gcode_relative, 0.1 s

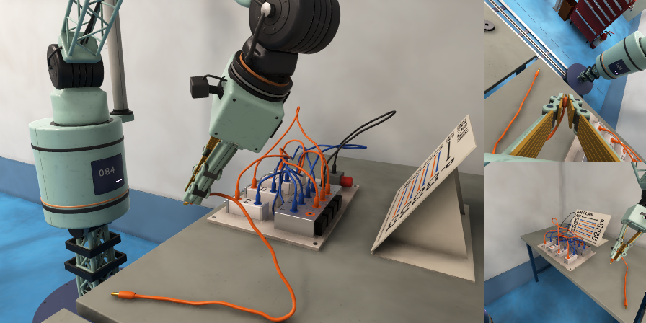R 714 -269 982, -56 11 -82, -46 79 42, 11. Base. Camera 1077 -735 1208, -48 83 -29, 87 50 0

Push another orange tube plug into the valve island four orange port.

G91 G1 X4.9 Y8.4 Z0.5 A2.4 B-2.6 C2.7 S0.0
